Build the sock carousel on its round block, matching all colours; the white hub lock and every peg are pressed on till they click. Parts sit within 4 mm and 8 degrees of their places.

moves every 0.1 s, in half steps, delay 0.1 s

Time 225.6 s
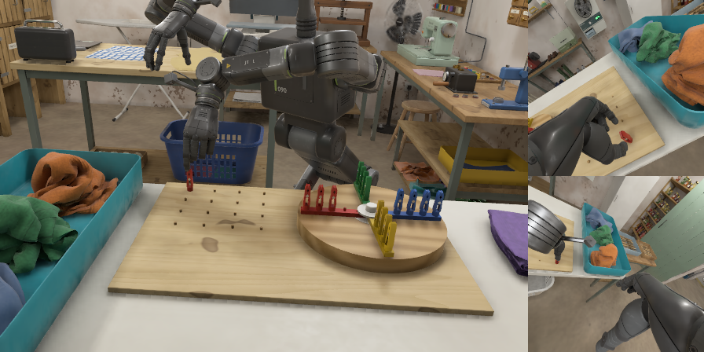C525 R438558560500600500438500422096t515488623i521606624m504606625r487607622l472604602e415529646 L459603495484599500503500600021t515479624i515428625m507457574r490460566l479461560e543537501

hold
L503498499
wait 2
L504518500500502500500t500495500i500504500
L504540500500504500500
L504554500i500505500e493522497
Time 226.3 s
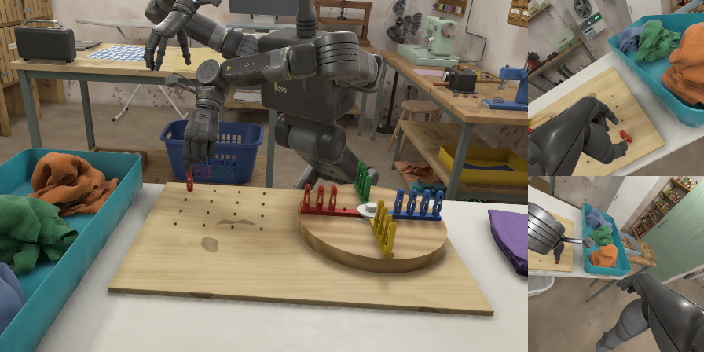C525 R438558560500600500438500422096t515488623i521606624m504606625r487607622l472604602e415529646 L459606494484599500504500600018t515477624i515429625m507457574r490460566l479461560e543538501

L503550499t500496500i500505500
L502538501t500496500i500505500
L502526501t500496500i500505500
L502514501t500496500i500505500
L502506501t500496500i500505500
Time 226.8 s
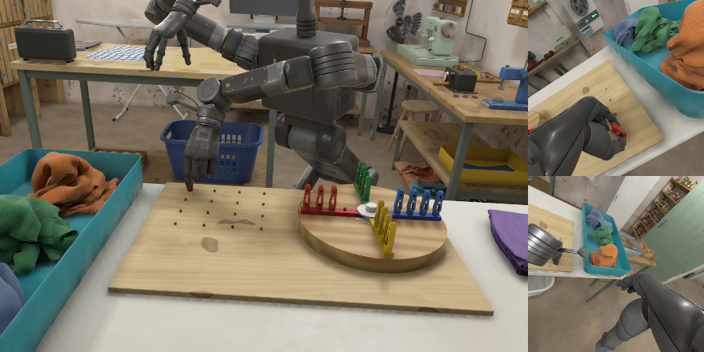C525 R438558560500600500438500422096t515488623i521606624m504606625r487607622l472604602e415529646 L459616494484599500505500600008t515470624i515437625m507457574r490460566l479461560e541543500

Lt500496500i501505500
Lt500496500i501505500
Lt500496500i501505500
L503494499t500496500i500505500
L504482500t500499499i500503499
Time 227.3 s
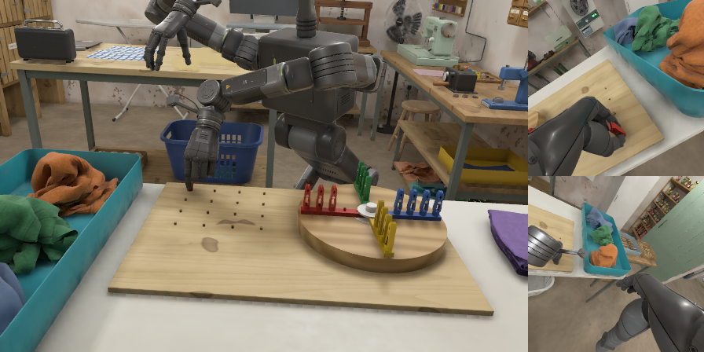C525 R438558560500600500438500422096t515488623i521606624m504606625r487607622l472604602e415529646 L459617494484599500505500600001t515466625i516442626m507457574r490460566l479461560e541544500

L510468497t501494498i501507497m500500499r500500499l500500499
L530458490t501489496i502511495m500500497r500500497l500500497
L557456478t501486496i502512496l501500497
L587458466i502511496m500500497r500500497e583470477
L606456457500498500500m500500497r500500497l501499497e607468476
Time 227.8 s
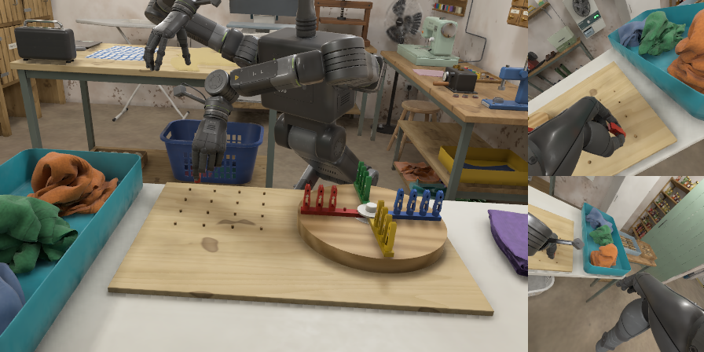C525 R438558560500600500438500422096t515488623i521606624m504606625r487607622l472604602e415529646 L469608490484599500505501600000t515464624i516444625m507456571r490460563l479461557e552538497

Re499500502 L618456453t501489496i502512495m500500497e622474480
L625456451500496500500m500500497r500500497e628482487
L628454450m500500497r500500497l500500498e635486496
L628452450500496500500
L626454450t502488496i502511496m500500497r500499497l500500498
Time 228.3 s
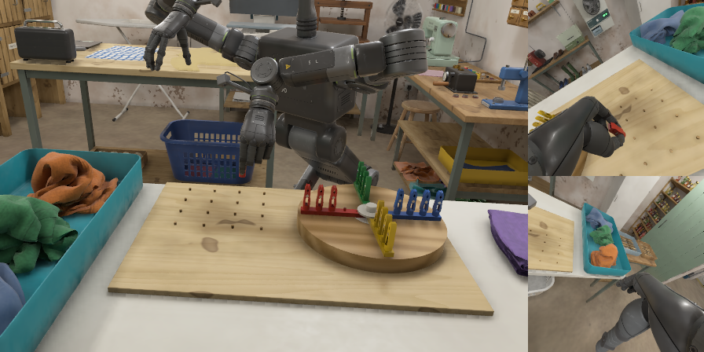C525 R438558560500600500438500422096t515488623i521606624m504606625r487607622l472604602e415528646 L498597478483599500502501600000t515465624i516444625m507456567r491460559l479460553e584534494

L626456450499496497500
L626454450m500500497l500499499e625518531
L628454450498496499500e624528539
L628458450m500499498r499499499l500499499e616538545
L625468451500496500500e602548546
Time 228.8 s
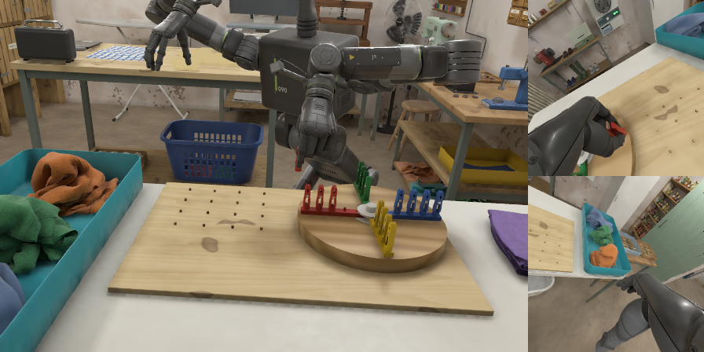C525 R438558560500600500438500422096t515488623i521606624m504606625r487607622l472604602e415529646 L529587465484599498500502600000t515465624i516444625m507456563r490459557l479459552e616540502

L616498452e588556544
L598534460r500499499l500499499
L564562474499498497500
L530572490
L506564500
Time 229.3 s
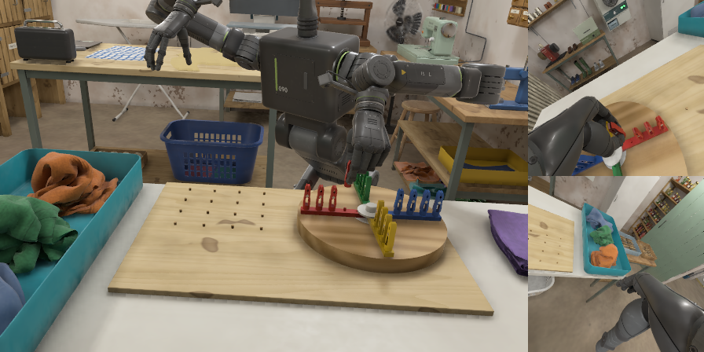C525 R439557560500600500438500422096t515488623i521606624m504606625r487607622l472604602e415528646 L549593456484599498498501600000t515465624i516444625m507455563r490458556l478458551e631551509

L499548502
L499524504
L499508504
hold
hold
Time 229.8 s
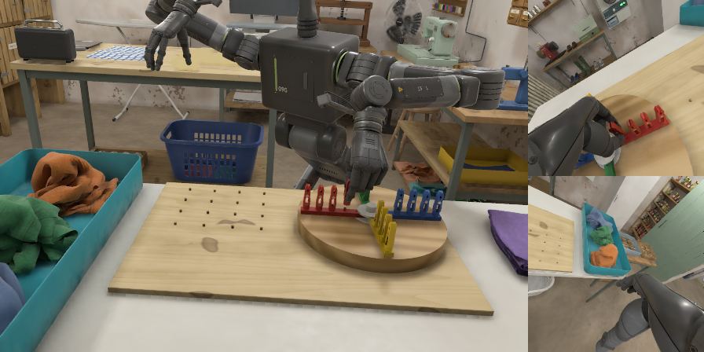C525 R438558560500600500438500422096t515488623i521606624m504606625r487607622l472604602e415528646 L549602456485599498498502600000t515465624i516444625m507455563r490458556l478458550e631554510

hold
hold
hold
L499496504
L497496503
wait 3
L501502503
L500508504
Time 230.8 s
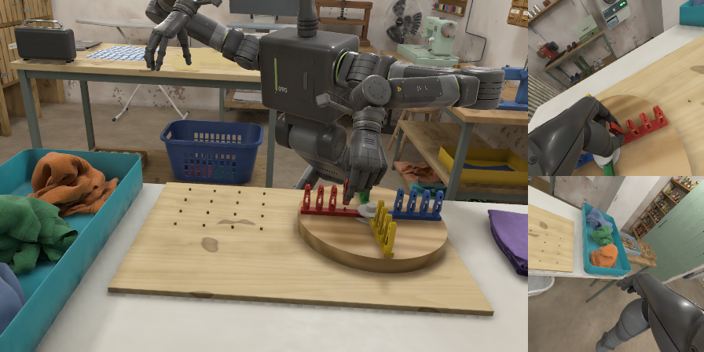C525 R438558560500600500438500422096t515488623i521606624m504606625r487607622l472604602e415528646 L549602456485599498498502600000t515465624i516444625m507455563r490458556l478458550e631554509

L500512504
L499512504
L499514502
L499516502
L501520503
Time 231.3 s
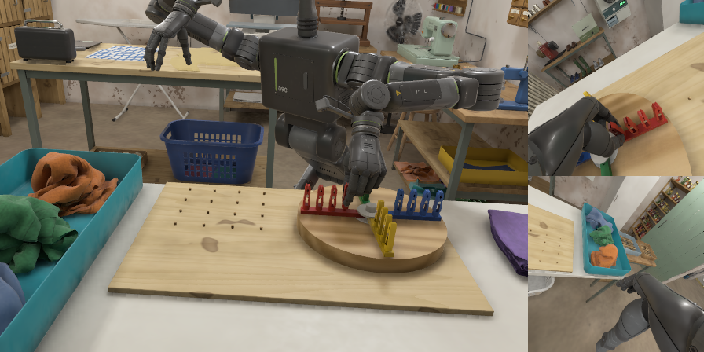C525 R438558560500600500438500422096t515488623i521606624m504606625r487607622l472604602e415528646 L549605457484599498498502600000t515464624i516444625m507455563r490458556l478458550e631554509

L503524503
L504522501
L502520501
hold
hold
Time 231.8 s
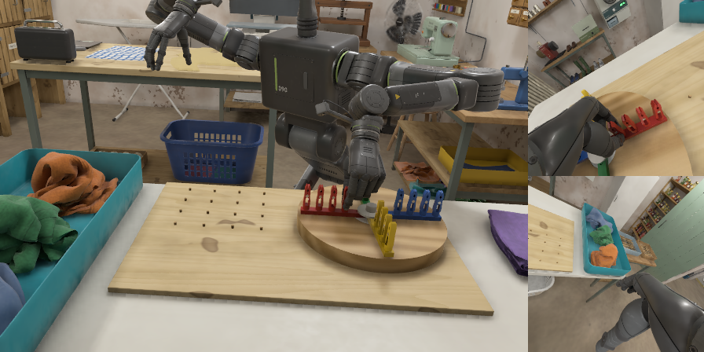C525 R438558560500600500438500422096t515488623i521606624m504606625r487607622l472604602e415528646 L549607457484599497498503600000t515464624i516444625m507455563r490458556l478458550e631555509

L502504501501496498500
L502498501501494498500
L500496500500494500500
hold
hold
hold
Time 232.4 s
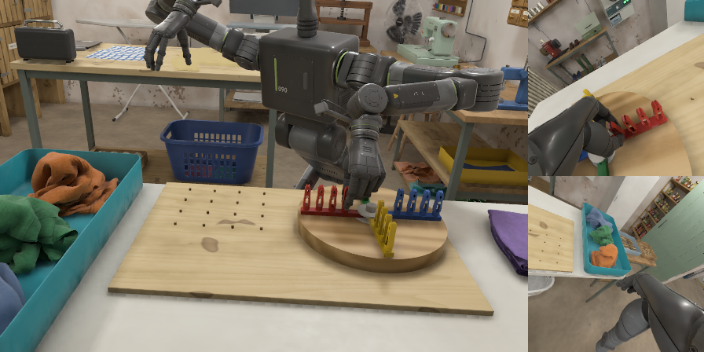C525 R438558560500600500438500422096t515488623i521606624m504606625r487607622l472604602e415528646 L549607456484599497495502600000t515464624i516444625m507455563r490458556l478458550e630554509

Lt501494498i500506498
Lt500501500i500501500
Li500499500
Lt500501500i500498500
Lt500502500i500498500
Lt500503500i500497500
Lt500510500i499490500m500501504r500500503l500502503
Lt500514500i499485500r500501503l500501503
L501496503t500518500i499481500m499501508r500502507l501502506
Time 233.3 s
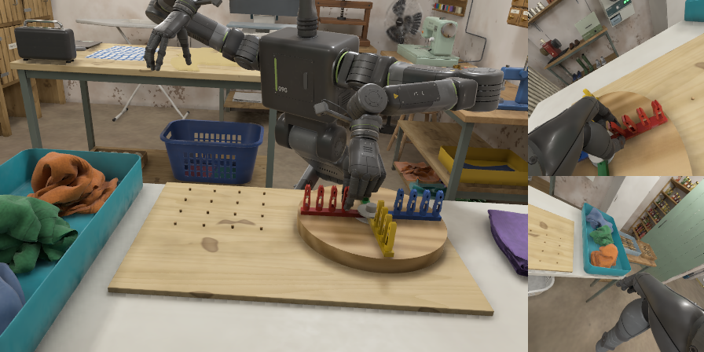C525 R438558560500600500438500422096t515488623i521606624m504606625r487607622l472604602e415528646 L549607456484599497495502600007t515470624i516439625m507455563r490458556l478458551e630554509

Lt500512500r500500504l501501503
Lm500500506r500501503l501502503
Lm500500504r500500502l500501503
hold
Lr500500502
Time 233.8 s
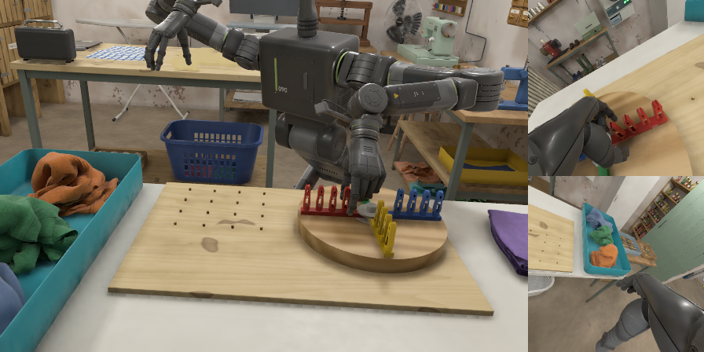C525 R438558560500600500438500422096t515488623i521606624m504606625r487607622l472604602e415528646 L549607456484599497495502600033t515486624i515420625m506457573r490459563l479461557e631554509

Lr500500502l500500501
L499496502
Lr500500502
L499494502
L499486502
L499472502
L499456502
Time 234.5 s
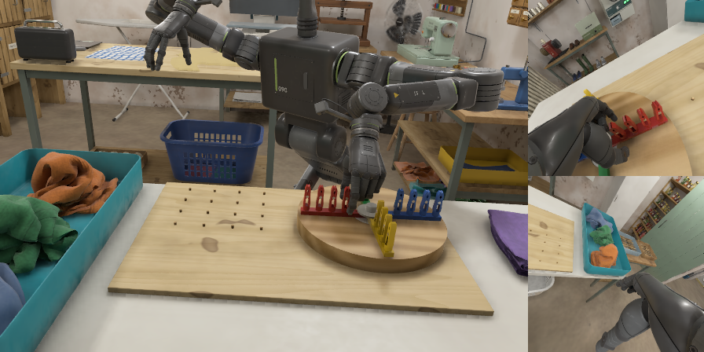C525 R438558560500600500438500422096t515488623i521606624m504606625r487607622l472604602e415528646 L549605456484599497495502600033t515487624i515420625m506457574r490459566l478461559e631554509

L501440503
L506424507l501500501
L511408515
L522404531
L533406546
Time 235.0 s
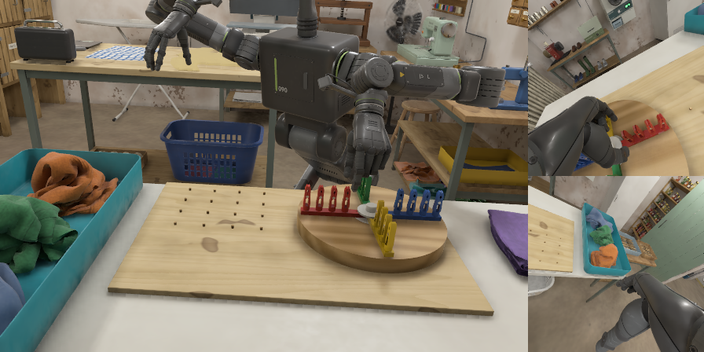C525 R438558560500600500438500422096t515488623i521606624m504606625r487607622l472604602e415528646 L550590457484599497494503600033t515487624i515420625m506457574r490459566l479461560e631552510

L537418552
L536432549
L529450540503500499500
L522466531
L513482520
